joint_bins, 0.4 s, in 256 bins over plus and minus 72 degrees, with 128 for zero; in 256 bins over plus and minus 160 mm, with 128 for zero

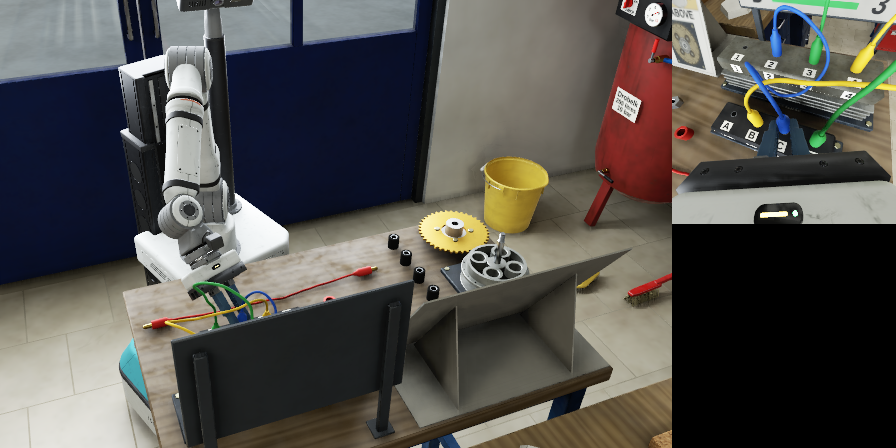R joints 37 5 115 58 34 -84, 555 -244 84, 74 4 -67, 6 -100 1, 15. Torso joints 301. Base. Camera 1393 -790 1030, -59 55 -59, 67 74 3

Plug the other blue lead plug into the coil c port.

128 131 130 132 126 123 1 128 128 128 128
